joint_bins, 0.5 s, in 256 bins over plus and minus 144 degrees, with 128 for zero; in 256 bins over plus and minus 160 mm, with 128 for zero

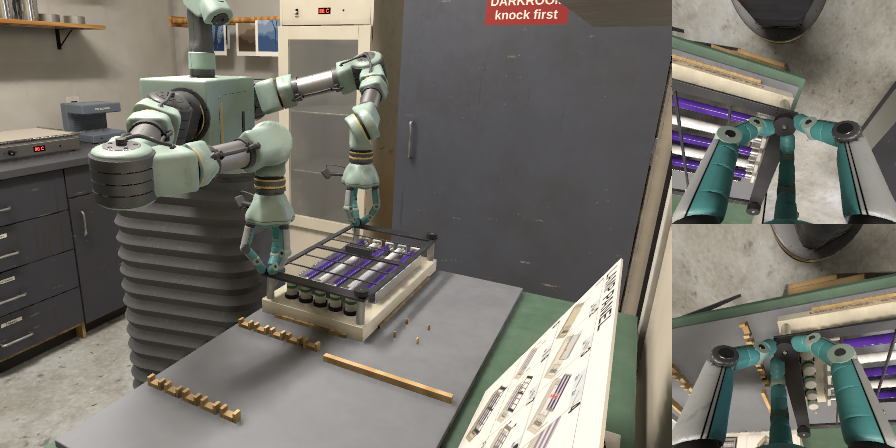R joints 71 72 -73 139 -136 118 173, 323 -326 962, 1 -5 -100, 83 55 -2, 18, tips 0 -17 145, 19 7 146, -14 -1 144. L joints 108 15 -118 111 -101 73 -170, 426 36 962, 0 0 -100, -52 85 0, 16, tips 0 20 145, 10 -13 145, -12 -2 144. Torso joints 401. Base. Camera 675 -1228 1359, -23 93 -30, 97 24 2

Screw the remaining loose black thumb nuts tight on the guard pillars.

130 129 125 128 129 126 127 35 128 128 128 128 127 128 130 132 128 128 128 128 127 128 128 129 44 128 128 128 129 130 127 128 125 129 129 128 128 128
